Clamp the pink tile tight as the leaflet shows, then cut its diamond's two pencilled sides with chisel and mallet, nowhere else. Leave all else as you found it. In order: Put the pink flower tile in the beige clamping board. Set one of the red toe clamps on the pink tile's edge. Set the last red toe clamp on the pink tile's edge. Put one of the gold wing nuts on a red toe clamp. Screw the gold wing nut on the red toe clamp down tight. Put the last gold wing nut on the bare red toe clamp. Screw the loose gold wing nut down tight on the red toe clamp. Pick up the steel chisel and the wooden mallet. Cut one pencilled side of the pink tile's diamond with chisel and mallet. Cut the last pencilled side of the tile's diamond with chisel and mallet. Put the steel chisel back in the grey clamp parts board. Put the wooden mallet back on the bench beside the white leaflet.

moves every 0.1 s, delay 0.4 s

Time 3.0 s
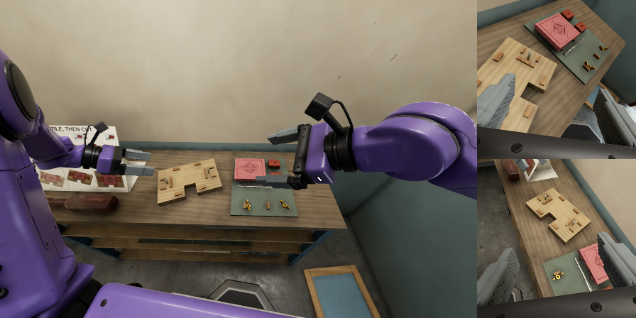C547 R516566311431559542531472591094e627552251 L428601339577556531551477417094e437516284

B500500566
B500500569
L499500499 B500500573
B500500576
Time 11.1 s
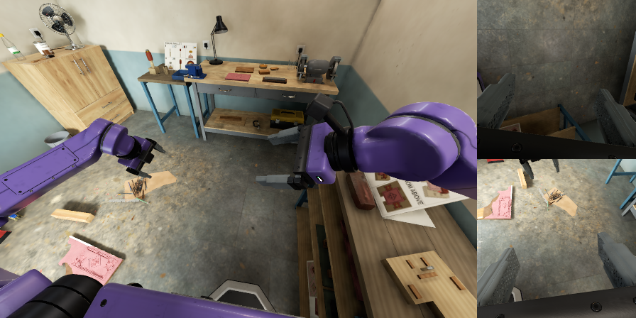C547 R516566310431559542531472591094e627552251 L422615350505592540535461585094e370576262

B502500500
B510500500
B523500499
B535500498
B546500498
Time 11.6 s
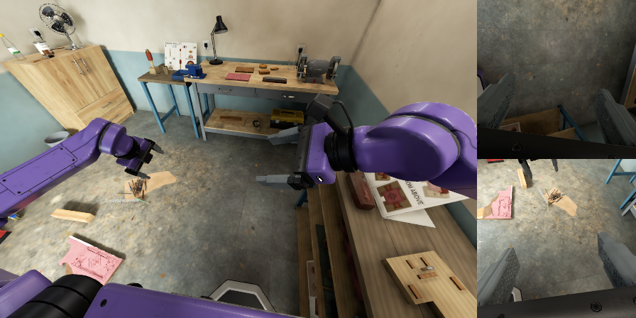C547 R516566310432559542531472591094e627552251 L421615349504592539533462586094e370576261

B555500497
B561500497
B564500497
B565500497
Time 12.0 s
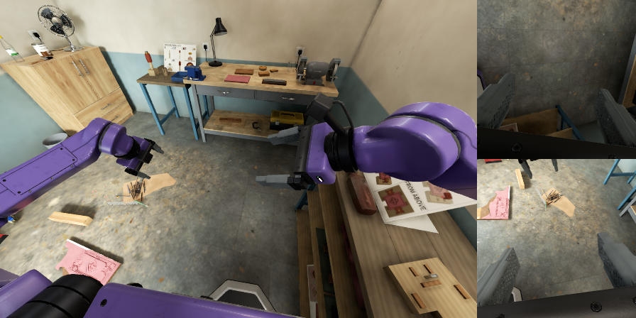C547 R516566311432559543531471590094e627552252 L421614350504592539533462586094e370576263

B563500496
B559500497
B552500497
B542500498
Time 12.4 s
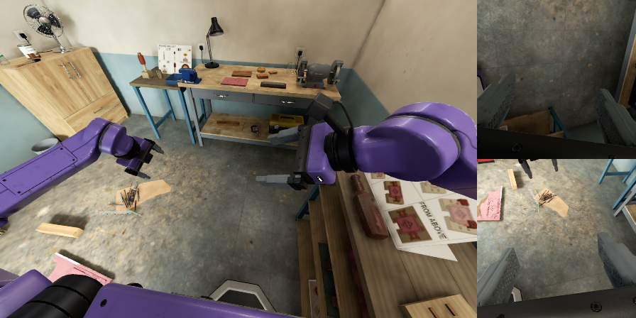C547 R516566310432559542531472591094e627552251 L421615350504592539533462586094e370576261

B531500498
B519500499
hold
B501500496
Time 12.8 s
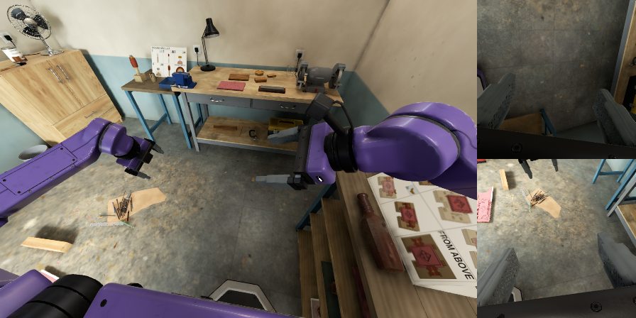C547 R516566310431559542531472591094e627552250 L421615349504592538533463587094e370576260

B499500490
B499500482
B500500474
L502500501 B500500467
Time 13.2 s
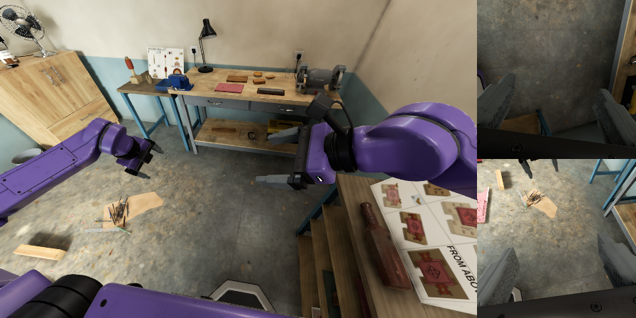C547 R516566310431559542531472591094e627552250 L421615349504592538533463587094e370576260

L502500501 B500500460
B500500454
R501499498 B500500449
B500500443
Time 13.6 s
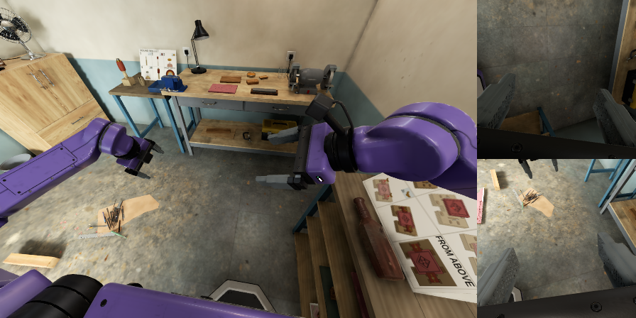C547 R516566310432559542531472591094e627552251 L421615350504592539533462586094e370576261

B500500438
R501500500 L501500500 B500500433
B500500429
B500500424
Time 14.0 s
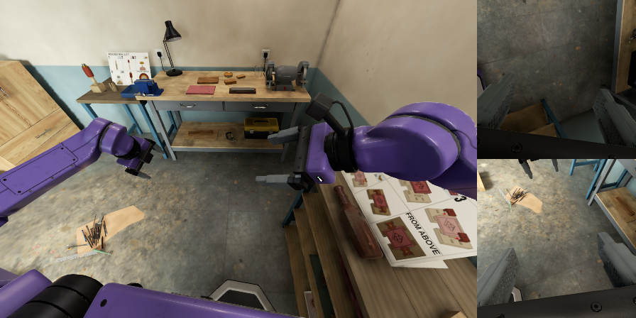C547 R516566310432559542531472591094e627552251 L422615350504592539533462586094e370576262

L501499500 B500500421
B500500419
B500500417
B500500415
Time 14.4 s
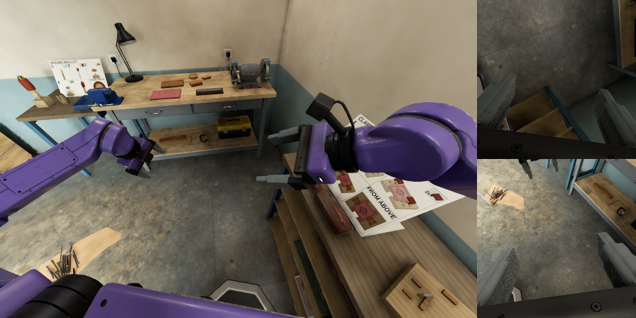C547 R516566310432559542531472591094e627552250 L422615350504592539533462586094e370576261

B500500414
B500500414
B500500415
B500500415
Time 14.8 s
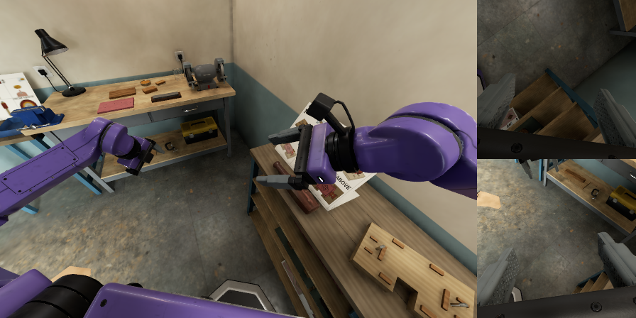C547 R516566310432559542531472591094e627552250 L422615350504592539533462586094e370575262

L500500500 B500500417
B500500419
B500500422
B500500425
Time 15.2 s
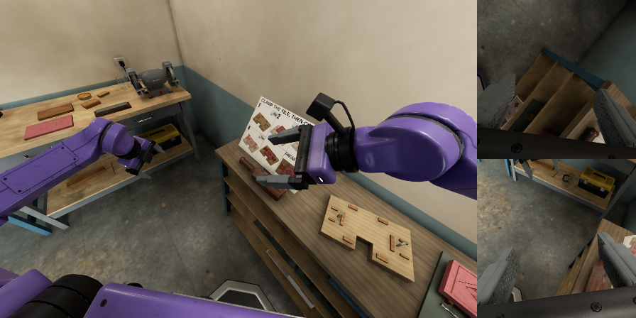C547 R516566310431559542531472591094e627552250 L422615350504592539533462586094e370575262

B500500429
B500500434
L499500499 B500500439
B500500444
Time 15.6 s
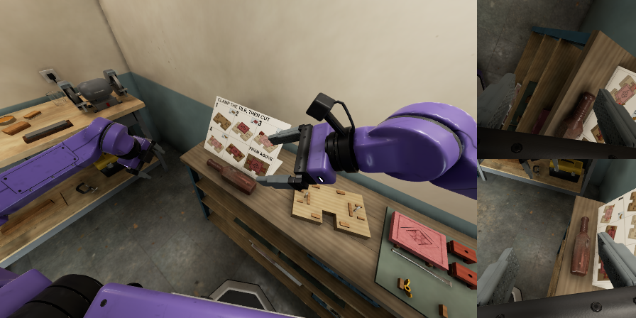C547 R516566310431559542531472591094e627552250 L422615350504592539533462586094e370575262

B500500449
B500500455
B500500462
B500500469
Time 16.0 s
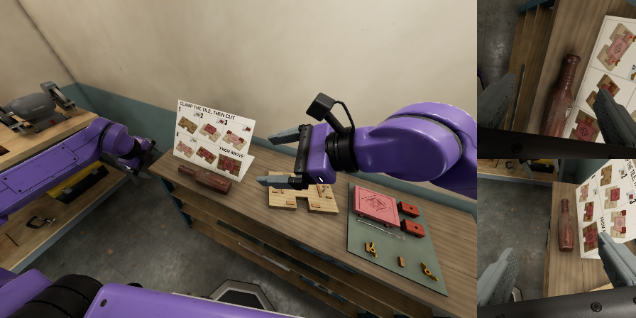C547 R516566310431559542531472591094e627552250 L422615350504592539533462586094e370575262

R499500500 L499500499 B500500476
B500500482
L498500499 B501500489
R499500500
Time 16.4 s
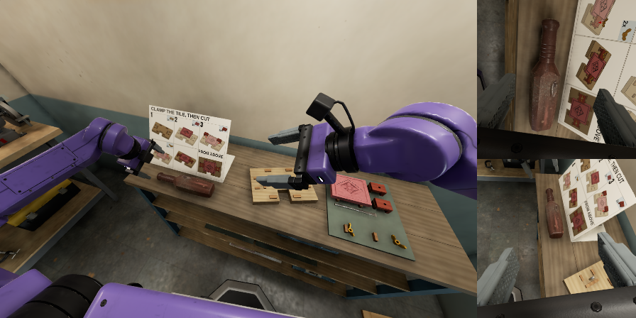C547 R516566310431559542531472591094e627552250 L422615350504592539533462586094e370575262

hold
hold
hold
hold
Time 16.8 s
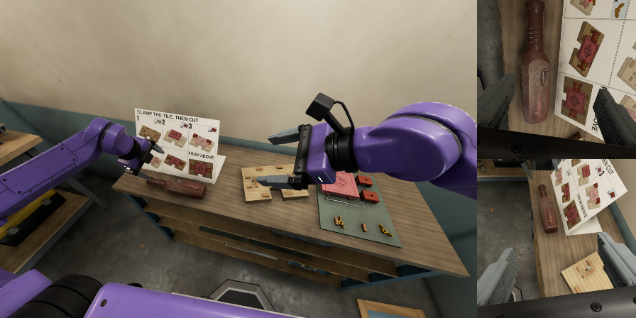C547 R516566310431559542531472591094e627552251 L421615349504592539533462586094e370576262

hold
hold
R512500506503502497497
R526501512506505493500
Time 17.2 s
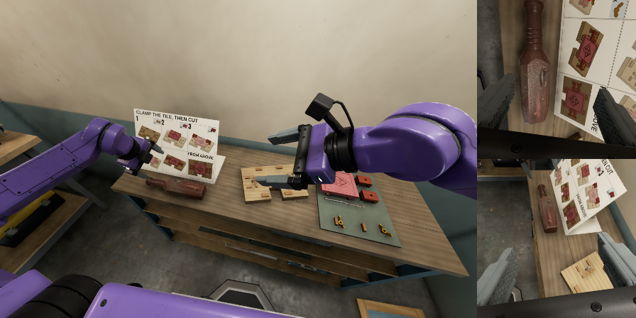C547 R516566310432559542531472591094e627552251 L421615349504592539533462586094e370576261

R542502519509507489494
R553503524511509486490
R559505526512511484500
R561509527512511483495
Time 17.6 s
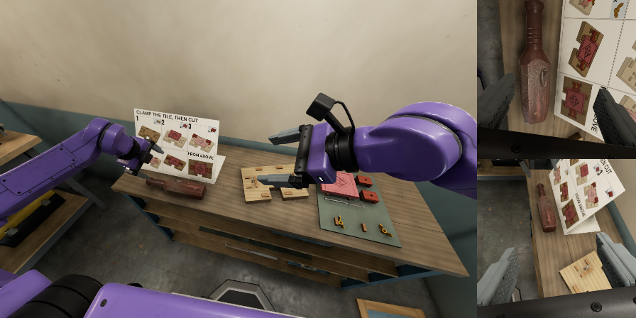C547 R518566311433560544532470590091e627552250 L421615349504592539533462586094e370576261

R562512526513512483500
R562516526513511483497
R562520524513512483500
R562525523513512483497
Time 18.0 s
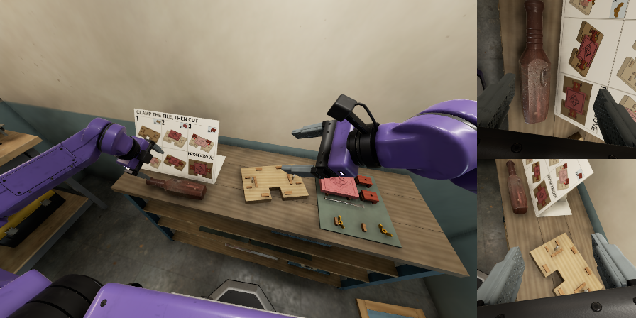C547 R534567319447563557535454582076e630555243 L421615349504592539533462586094e370576261

R562530521513512483500
R560535519513511483500
R558539516512510484500
R555543513511510485500
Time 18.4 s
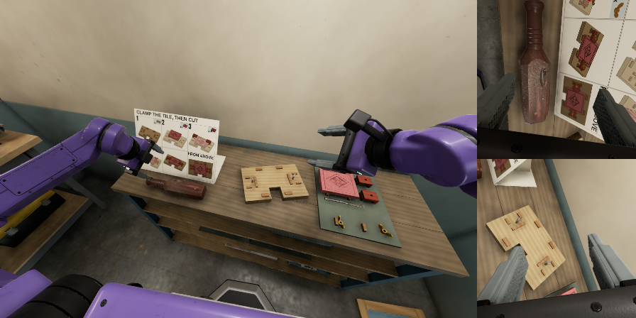C547 R551572326464562570534439572073e633561236 L421615349504592539533462586094e370576261

R551547511511510486500
R548551509510509486497
R544553507510508487500
R542555505509508488500
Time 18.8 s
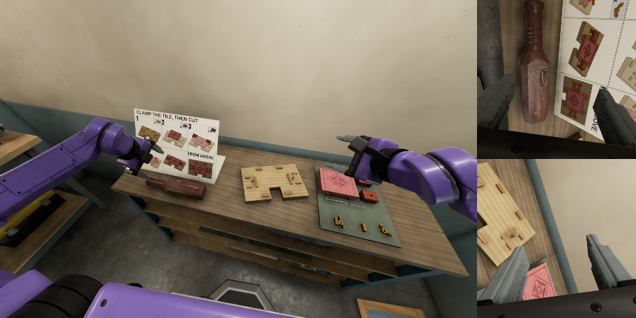C547 R573584333486555583529422556070e635570227 L421615349504592539533462586094e370576261

R541556504509508489500
R541556504509508489500
R539557503508507489500
R537557501508506489500
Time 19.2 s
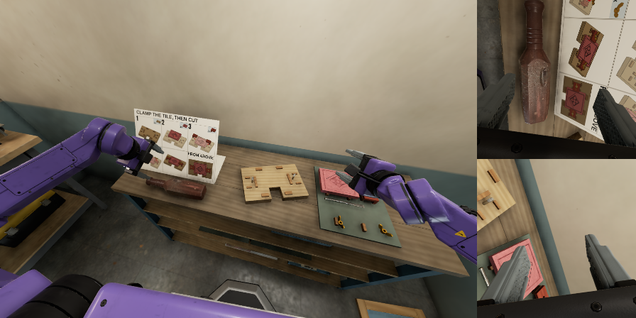C547 R589600336502546589521413544067e635579219 L421615349504592539533462586094e370576261

R531556498507505490500
R525554494506505492500
R515547490504503495500
R507539488503502497500
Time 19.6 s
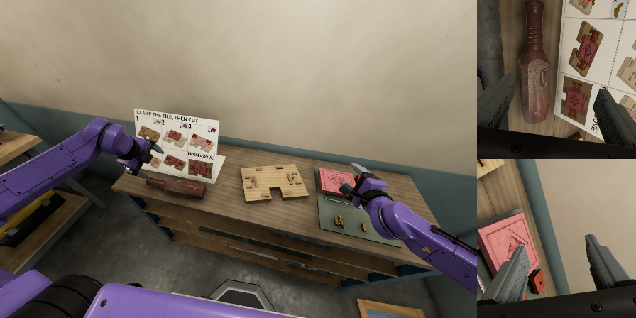C547 R602618338515536592514407534067e634582215 L421615349504592539533462586094e370576261

R502525490
hold
hold
R500501499
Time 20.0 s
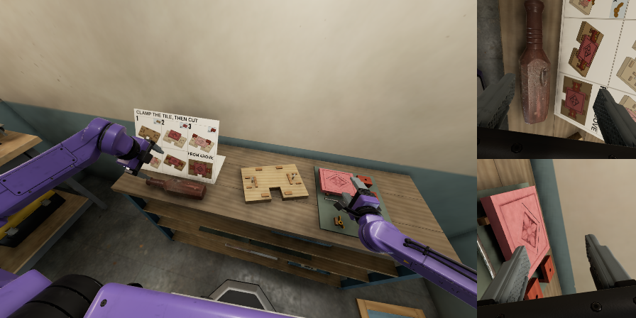C547 R610635336523528593508404527067e634581219 L421615349504592539533462586094e370576261

hold
hold
R502509505501500499497
R504518510503501499497
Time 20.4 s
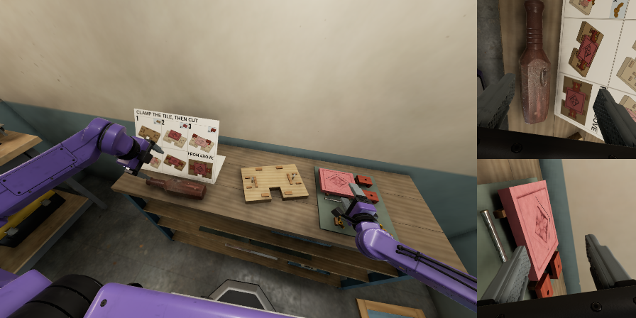C547 R610640334523527593507404526067e635581221 L421615349504592539533462586094e370576261

R504522516
R504520518e497496540
R504513519e497498531
R504507518
R505503518
